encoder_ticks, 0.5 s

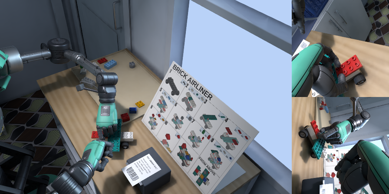R joints 50 60 -34 116 104 -44 -74, 535 -113 964, 61 35 -71, -14 93 34, 0, tips 21 44 80, 17 48 125, 6 44 75, -10 40 66, -22 39 60. L joints 87 40 -75 95 106 -68 -46, 501 39 885, 0 -2 -100, 8 100 -2, 9, tips 17 -30 107, 18 -63 108, 6 -45 63, -10 -43 56, -22 -42 51. Torso joints 187. Base. Camera 622 -628 1717, 4 72 -69, 100 -6 0
2612,2734,1662,3366,3228,1542,1206,0,21,44,80,17,48,125,6,44,75,-10,40,66,-22,39,60,3041,2506,1189,3126,3255,1275,1525,9,17,-30,107,18,-63,108,6,-45,63,-10,-43,56,-22,-42,51,187,0,0,2048

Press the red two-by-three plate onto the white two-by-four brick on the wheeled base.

2614,2734,1662,3367,3228,1542,1207,0,21,44,80,17,48,125,6,44,75,-10,40,66,-22,39,60,3047,2649,1214,3188,3290,1263,1538,11,17,-28,107,18,-65,108,6,-44,71,-10,-41,64,-21,-38,56,186,0,0,2048
